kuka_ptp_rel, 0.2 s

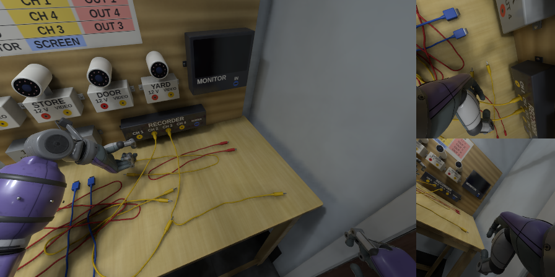R joints -31 6 34 142 80 -26 -51, 287 -300 81, 57 5 -82, 82 7 57, 18, tips 17 24 106, 17 70 108, 6 43 75, -10 40 66. L joints 46 32 -1 99 61 -83 135, 571 227 101, 59 -78 -21, 7 -22 97, 13, tips 17 -27 106, 17 -67 108, 7 -44 73, -10 -40 65. Torso joints 408. Base. Head 0 43. Camera 177 0 514, 74 0 -68, 0 -100 0

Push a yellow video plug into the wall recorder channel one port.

L: PTP_REL {A1 0.33, A2 4.83, A3 -2.52, A4 2.93, A5 -0.86, A6 -3.40, A7 -6.88}
L: SET_ring({ring_x 0.0, ring_y 0.2, ring_z 1.2})
